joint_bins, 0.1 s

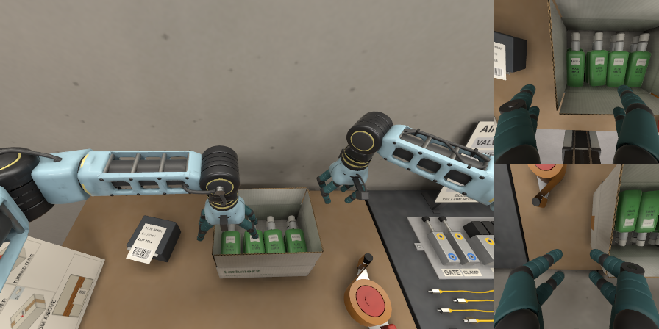R joints 70 55 -80 102 77 -86 -46, 475 -245 241, 0 0 -100, -3 100 0, 38, tips 19 -27 131, 19 27 131, -19 27 131, -19 -27 131. L joints 78 29 -94 114 -103 86 -3, 373 47 240, 0 0 -100, 4 -100 0, 112, tips 19 66 131, 19 -66 131, -19 -66 131, -19 66 131. Torso joints 918. Base. Head 0 49. Camera 133 -1 755, 66 0 -75, 0 -100 0

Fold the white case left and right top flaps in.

123 126 122 124 123 138 128 86 128 128 128 128 128 128 128 128 128 128 128 128 122 127 122 124 120 122 127 254 128 128 128 128 128 128 128 128 128 128 128 128 128 128 128 128 128 128
